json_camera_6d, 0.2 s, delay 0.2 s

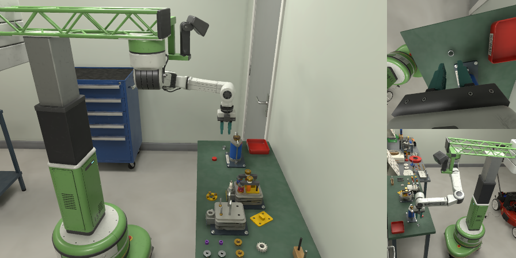R 175 13 1562, 0 90 44, 100 2 -2, 30. Base. Camera 807, 0 -90 -44
{"arm": {"position": [0.175, 0.013, 1.562], "rotation": [0.028, -0.440, 0.897, 1.000, 0.017, -0.023], "gripper": 0.030}, "base": [0.000, 0.000, 0.000]}

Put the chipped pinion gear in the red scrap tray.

{"arm": {"position": [0.196, -0.027, 1.483], "rotation": [0.028, -0.437, 0.899, 1.000, 0.019, -0.022], "gripper": 0.052}, "base": [0.000, 0.000, 0.000]}
